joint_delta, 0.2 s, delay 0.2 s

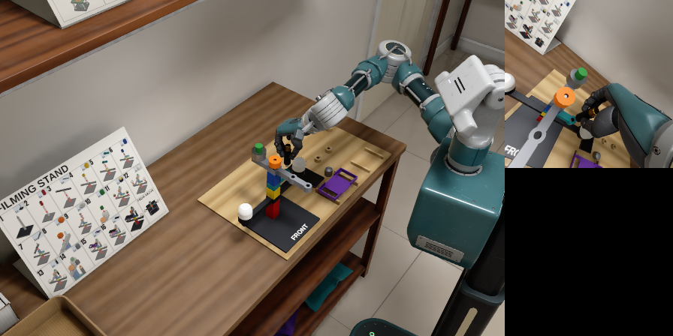R joints 100 39 -90 123 62 -93 92, 495 -52 223, 0 -1 -100, 98 -17 0, 11, tips 15 34 124, 25 59 125, 7 60 126, -10 43 56, -22 42 51. Torso joints 663. Base. Camera 53 933 1179, 36 -63 -69, -87 -50 1

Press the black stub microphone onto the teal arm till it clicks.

R489488493498487498516489t502525489i497488495m499487493r500500500l501499501 B500500500
